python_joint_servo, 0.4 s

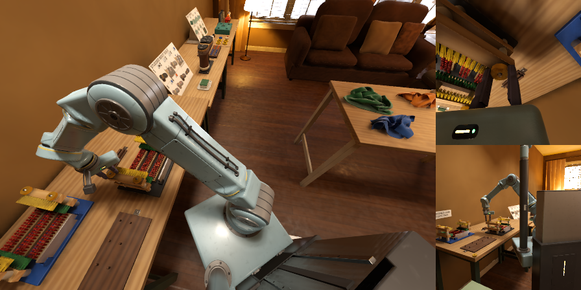R joints -39 37 16 92 -29 62 34, 414 419 940, 0 0 -100, -17 99 0, 27. Torso joints 486. Camera 4 150 1464, 52 -28 -81, -47 -88 0
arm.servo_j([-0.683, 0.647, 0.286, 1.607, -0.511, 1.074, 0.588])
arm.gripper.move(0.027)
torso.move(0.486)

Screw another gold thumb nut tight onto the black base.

arm.servo_j([-0.824, 0.641, 0.042, 1.588, -0.325, 1.071, 1.366])
arm.gripper.move(0.001)
